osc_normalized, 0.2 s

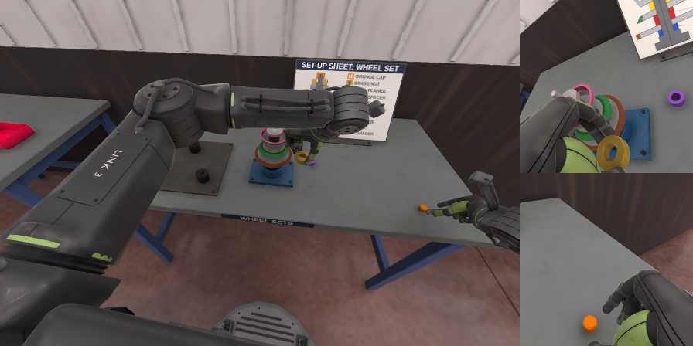R 481 -454 853, 40 30 -87, 59 -81 -1, 23, tips 15 20 124, 15 72 125, 6 44 75, -10 40 66, -21 39 59. L 514 -42 974, 0 1 -100, -84 -54 0, 34, tips 15 -22 124, 24 -72 125, 6 -71 125, -10 -41 57, -21 -40 52. Base. Camera 100 10 1341, 66 11 -74, 17 -99 0

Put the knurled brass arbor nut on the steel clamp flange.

[0.000, 0.000, 0.000, 0.000, 0.000, 0.000, 0.52, 0.000, 0.000, 0.000, 0.000, 0.000, 0.000, 0.000, 0.000, 0.000, 0.000, 0.000, 0.000, 0.000, 0.000, 0.000, 0.108, 0.141, 0.242, -0.001, 0.000, 0.145, 0.59, 0.000, 0.000, 0.000, 0.000, 0.000, 0.000, 0.000, 0.000, 0.000, -0.003, -0.008, -0.007, 0.000, 0.000, 0.000, 0.000, 0.000, 0.000]
